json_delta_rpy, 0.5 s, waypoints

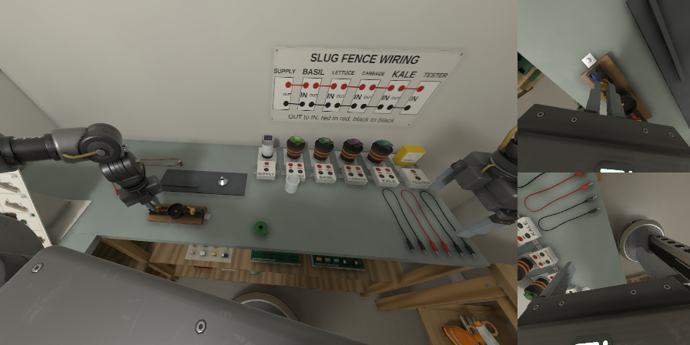R 428 -355 270, 0 0 -100, -100 -7 0, 110. L 352 470 60, 0 0 -100, 75 -67 0, 12. Base. Camera 126 19 617, 64 16 -75, 24 -97 0

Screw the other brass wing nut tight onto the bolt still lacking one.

{"right": {"position": {"x": 0.1, "y": 0.2, "z": 0.2}}, "left": {"position": {"x": -0.1, "y": 0.0, "z": 0.0}, "rotation": {"roll": 0.2, "pitch": -0.1, "yaw": -70.3}, "grip": 0.00}}
